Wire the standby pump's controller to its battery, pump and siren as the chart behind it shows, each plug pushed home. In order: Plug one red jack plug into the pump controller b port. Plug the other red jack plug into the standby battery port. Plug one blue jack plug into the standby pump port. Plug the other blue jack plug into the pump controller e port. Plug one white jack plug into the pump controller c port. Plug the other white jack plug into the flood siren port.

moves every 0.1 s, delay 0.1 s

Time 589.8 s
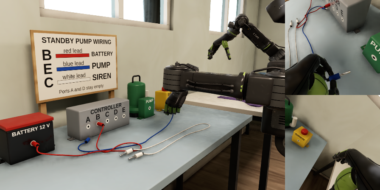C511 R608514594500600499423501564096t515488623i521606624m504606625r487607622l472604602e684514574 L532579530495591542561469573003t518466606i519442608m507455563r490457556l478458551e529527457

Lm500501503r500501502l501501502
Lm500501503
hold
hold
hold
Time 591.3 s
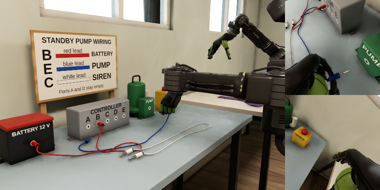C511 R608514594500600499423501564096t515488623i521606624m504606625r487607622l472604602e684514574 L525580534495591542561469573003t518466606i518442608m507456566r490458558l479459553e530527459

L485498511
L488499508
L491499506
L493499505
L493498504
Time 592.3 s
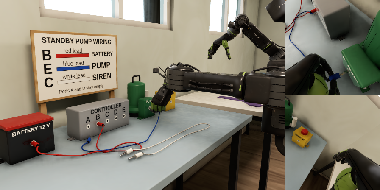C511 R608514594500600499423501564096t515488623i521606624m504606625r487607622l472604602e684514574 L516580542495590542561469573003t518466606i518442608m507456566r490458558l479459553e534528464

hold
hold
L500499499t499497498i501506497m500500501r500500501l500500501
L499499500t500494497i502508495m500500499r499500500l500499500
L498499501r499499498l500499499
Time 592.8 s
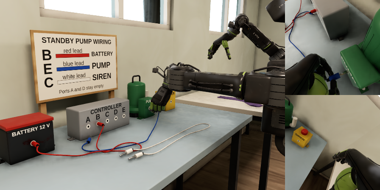C511 R608514594500600499423501564096t515488623i521606624m504606625r487607622l472604602e684514574 L516580542495590542561469573002t518466606i519443607m507456566r490458559l478459553e535528465

L497499502t500493497i501508496m500499498l500499498
L496498502m500499498r500499498
L495498503t501491496i502510496
L494499504t502489495i502511494l500500499
L493499505t502488494i502513493r500500499
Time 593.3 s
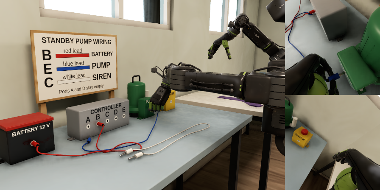C511 R608514594500600499423501564096t515488623i521606624m504606625r487607622l472604602e684514574 L514580544495591542561469573002t517466606i518443608m507455563r490457557l478458551e536528467

L493499505t502486493i503514492
L492498505t503485492i502515491
L492498506t504485492i501517489
L491499506m500500499
L491499506
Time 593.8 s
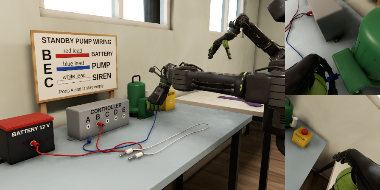C511 R608513594500600499423501564096t515488623i521606624m504606625r487607622l472604602e684514574 L511580546495591542561469573001t515465605i518443608m507455563r490457556l478458551e539528469

L493499504
L495498502
hold
hold
L497499500t505488495i503513493
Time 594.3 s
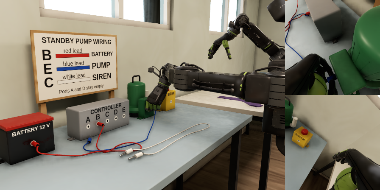C511 R608513594500600499423501564096t515488623i521606624m504606625r487607622l472604602e684514574 L511580547495591542561469573001t515465605i518443608m507455562r490457556l478458551e539528470

L499499499t502496499i501505498
L499499499t500501500i500499500
L499499499500500499500t500503500i500497500
Lt500505499i500496499
Lt501507501i499492499m500501505r500502504l501502504
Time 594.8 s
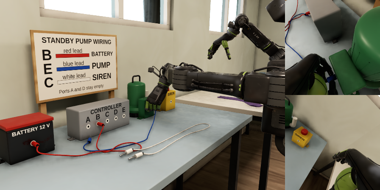C511 R608514594500600499423501564096t515488623i521606624m504606625r487607622l472604602e684514574 L510580547495590542561469573006t515468605i518439608m507455562r490457556l478458551e539528469

Lt502506501i499494500m500502507r500501504l500501503
Lt502501501m500501508r500502507l501502505
Lm499500506l500500503
Lm499500504r500501505l500500503
Lm500500503r500500502l500500502
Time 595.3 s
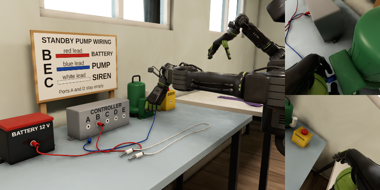C511 R608514594500600499423501564096t515488623i521606624m504606625r487607622l472604602e684514574 L511580547495590542561469573012t517472606i517434608m506457573r490460564l478460557e539528469

Lr500500502
Ll501500501
Ll501500501
hold
L500496498l500501501
L501492496e499493499
L504486493
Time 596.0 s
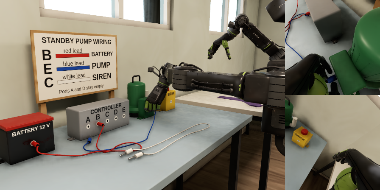C511 R608514594500600499423501564096t515488623i521606624m504606625r487607622l472604602e684513574 L511578546495590542561469573012t517472606i517433608m506457574r490460566l478461559e538527469

L508481490
L515477486
L519475480
L518477472499502501500
L512480464499504501500e481489471
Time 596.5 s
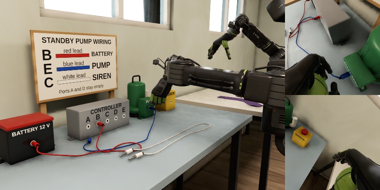C511 R608514594500600499423501564096t515488623i521606624m504606625r487607622l472604602e684513574 L518567537495590542562470572012t517472606i517433608m506457574r490460566l478461559e532521460

L501486456498506502500e478490462
L490491449497509502500e477492455
L483495445496511502500
L479496442497511503500
L478496442497511504500
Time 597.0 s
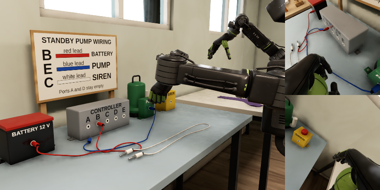C511 R608514594500600499423501564096t515488623i521606624m504606625r487607622l472604602e684514574 L513562510497592539575476562012t517472606i517433608m506457574r490460566l478461559e520518433

L477497444496512504500
L474499447496512503500e496501440
L470501452497511503500e501501444
L462503458498511504500
L455505464498512504500
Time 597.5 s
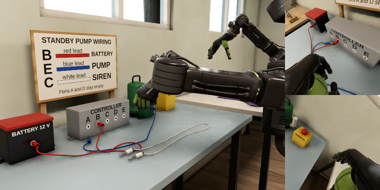C511 R608514594500600499423501564096t515488623i521606624m504606625r487607622l472604602e684514574 L495563481499594534589485543012t517472606i517433608m506457574r490460566l478461559e518520401

L451508469498511504500
L448509472498511505500
L447509473499511505500e507505476
L449509473499511505500
L451511475499511506500
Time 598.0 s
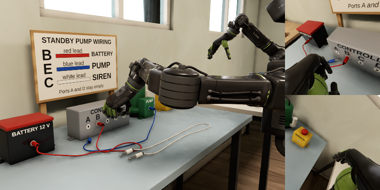C511 R608513594500600499423501564096t515488623i521606624m504606625r487607622l472604602e684514574 L469568467499595532597493525012t517472606i517433608m506457574r490460566l478461559e522524386

L456516478499511505500
L468519484500509504500
L480520489500506503500
L491516495500503502500
L498511499
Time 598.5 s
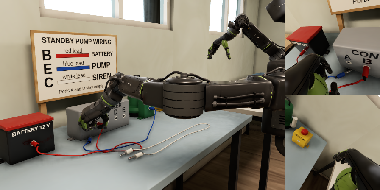C511 R608514594500600499423501564096t515488623i521606624m504606625r487607622l472604602e684514574 L454578458498595530599499510012t517472606i517433608m506457574r490460566l478461559e523528383

L501505501500500501500
hold
hold
hold
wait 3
L501499501
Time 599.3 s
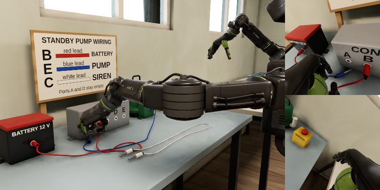C511 R608513594500600499423501564096t515488623i521606624m504606625r487607622l472604602e684514574 L454579459497595530599500510012t517472606i517433608m506457574r490460566l478461559e523529383

hold
hold
L499503502
L497509504500499500500
L494514506500498500500
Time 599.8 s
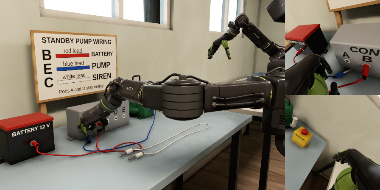C511 R608513594500600499423501564096t515488623i521606624m504606625r487607622l472604602e684514574 L453581460497595530599500511012t517472606i517433608m506457574r490460566l478461559e522530384

L493516507501498500500
L494514505
L496511501500499500500e498502506
L497509500e499500504
L497508499e498501505
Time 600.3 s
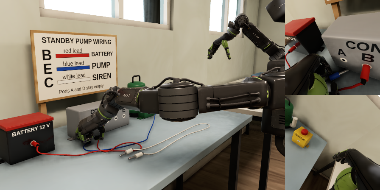C511 R608513594500600499423501564096t515488623i521606624m504606625r487607622l472604602e684514574 L450589462497595531599499513012t517472606i517433608m506457574r490460566l478461559e521532389

L498506499
L499505499
L500503499
hold
Lt500495500i501505500
hold
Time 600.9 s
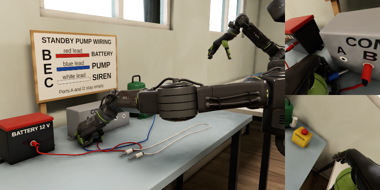C511 R608514594500600499423501564096t515488623i521606624m504606625r487607622l472604602e684514574 L449591463496595531599500513011t518472606i518435608m506457574r490460566l478461559e520532390

Li501505500
Li500505500
Li500505500
Lt499497500i500505500
Lt499500500i500501500
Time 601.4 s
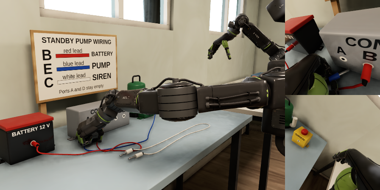C511 R608514594500600499423501564096t515488623i521606624m504606625r487607622l472604602e684514574 L449591463496595531599500513004t518468607i518442608m507457574r490460566l478461559e520532390

Lt499497499i500503499m500500499r500500499
Lt500495497i501505497m500500497r500500497l501499498
Lt500493497i501506497
Li501506497m500500497r500500497l501499497
Lm500500497r500500497
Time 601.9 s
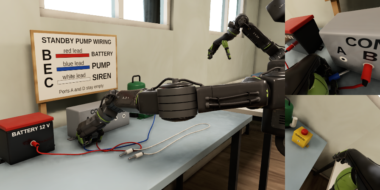C511 R608514594500600499423501564096t515488623i521606624m504606625r487607622l472604602e684514574 L449591463496595531599500513002t519467606i519443607m507456571r490460563l479460557e520532390

Lm500500497r500500497l500500498
Lm500500497r500500497l500500498
hold
Lm500500497r500499497l500499498
hold
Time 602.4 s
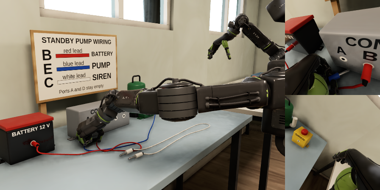C511 R608514594500600499423501564096t515488623i521606624m504606625r487607622l472604602e684514574 L449591463496595531599500513002t519466606i518443607m507456566r490459558l478459553e520532390

L502500498m500500497r500499498l500499498
L503499497
L506496494
L510494491i501507497m500499499r500499499l500499499
L513492489t499496498i501506498
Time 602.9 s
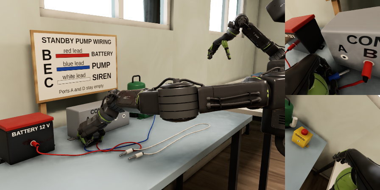C511 R608514594500600499423501564096t515488623i521606624m504606625r487607622l472604602e684514574 L451590460496595530599500513002t518466606i518442608m507456563r490459557l478458552e521532386

L515492488t500498499i501504499m500499500r499498499
L516493486t500498499m500500502r500499501l501501501
L518493486r500500502l501501502
L519492489500499500500m500500502r500501502
L521489494500496499500m500500502l500501501
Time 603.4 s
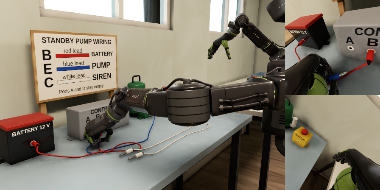C511 R608513594500600499423501564096t515488623i521606624m504606625r487607622l472604602e684514574 L461586453496595531599500515003t518466606i519442609m507455565r490458558l479459553e526531376

L525484502501493497500
L529479510501490495500t500497499r500500501
L532475518502487494500t500496498i501506497r500499500
L534473523502486494500m500500498r500499499l500499499e491489519
L534473524502485493500t501495498i501507497r500499498e489486525
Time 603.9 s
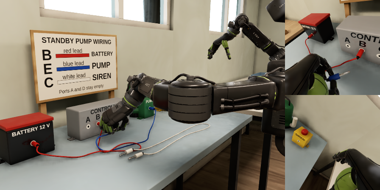C511 R608514594500600499423501564096t515488623i521606624m504606625r487607622l472604602e684514574 L476575460497594533594491533002t518466606i519442608m507456566r490458558l478459553e524527380

L534477526502485493500t501494497i501507496m500500497l500499498
L534485529502484493500r500500498
L533494531503484494500
L533503534503485494500
L531510535504485494500e492499542
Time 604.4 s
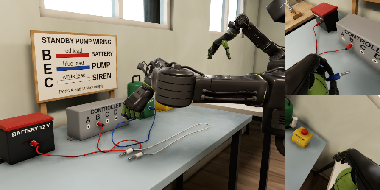C511 R608514594500600499423501564096t515488623i521606624m504606625r487607622l472604602e684514574 L494569477497593537578479558002t518466606i519443608m507456563r490457556l478458551e518524398

L526515534504485495500t500496499i500505498
L519516531503487495500t500497499i500504498
L510515524503490496500m500500502r500500502l501500501
L503513517503493497500l501501502
L499510509
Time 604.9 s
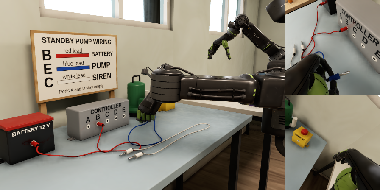C511 R608514594500600499423501564096t515488623i521606624m504606625r487607622l472604602e684514574 L502578493495591542562470573003t518467607i518442609m507456565r490458558l478459552e516527416

L497505504501499500500i501504498
Lm500500501r500501501
L500500499l500500501
L500499499500500500500m500500501
L500499499
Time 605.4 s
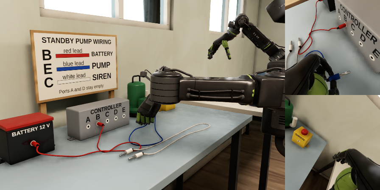C511 R608514594500600499423501564096t515488623i521606624m504606625r487607622l472604602e684514574 L501580494495590542561469573003t518467607i519442609m507456566r490458559l478459554e516528417

L499499500
L494499503500499500500
L489499507500497500500
L485499509501497501500
L484499511501497501500
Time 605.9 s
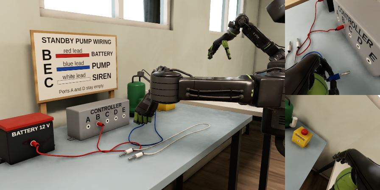C511 R608514594500600499423501564096t515488623i521606624m504606625r487607622l472604602e684514574 L497580497494590542559469575003t518467607i519442609m507456566r490458559l478459554e517528421

L484499510501497501500
L485499509500497500500
L488499508500498500500
L492499507
L493499505e501498507
